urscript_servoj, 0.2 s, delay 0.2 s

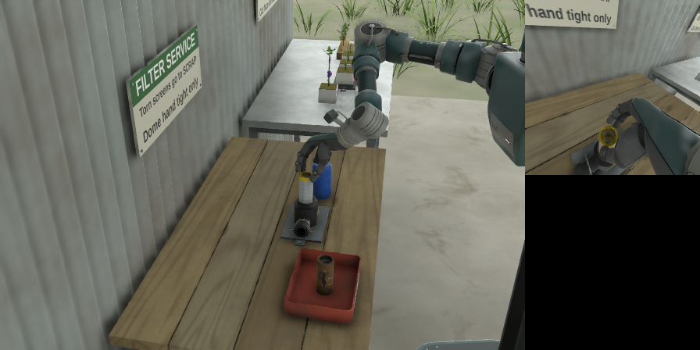R joints 96 35 -112 118 -136 92 -17, 554 -94 159, 44 23 -87, 45 -90 -1, 39, tips 14 17 124, 24 72 126, 6 71 126, -10 41 57, -22 41 51. Torso joints 723. Camera 699 1223 898, -2 -87 -49, -100 3 -2
servoj([1.6715, 0.6154, -1.9484, 2.0606, -2.3786, 1.6143, -0.3039])
rq_move(151)
set_thumb([0.014, 0.017, 0.124])
set_index([0.024, 0.072, 0.126])
set_middle([0.006, 0.071, 0.126])
set_ring([-0.010, 0.041, 0.057])
set_little([-0.022, 0.041, 0.051])
set_torso([0.723])

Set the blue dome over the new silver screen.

servoj([1.8479, 0.8242, -1.9548, 2.1691, -2.2483, 1.5360, -0.7490])
rq_move(25)
set_thumb([0.015, -0.007, 0.124])
set_index([0.023, 0.098, 0.126])
set_middle([0.006, 0.098, 0.126])
set_ring([-0.010, 0.040, 0.064])
set_little([-0.021, 0.039, 0.057])
